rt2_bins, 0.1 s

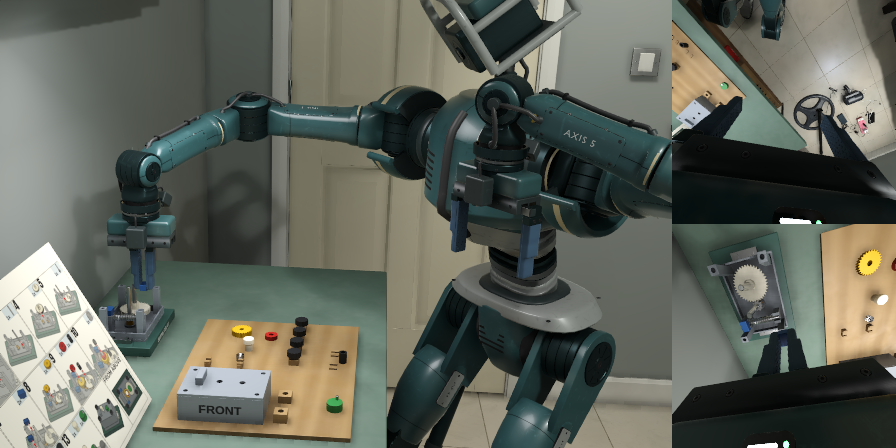R 550 -345 129, -1 0 -100, -78 63 0, 11. L 307 249 314, 0 0 -100, 0 100 0, 110. Base. Camera 1094 943 671, -58 -76 -30, -80 59 3

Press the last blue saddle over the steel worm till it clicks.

0 129 125 118 128 128 127 255 128 128 128 128 128 128 0 128 128 128
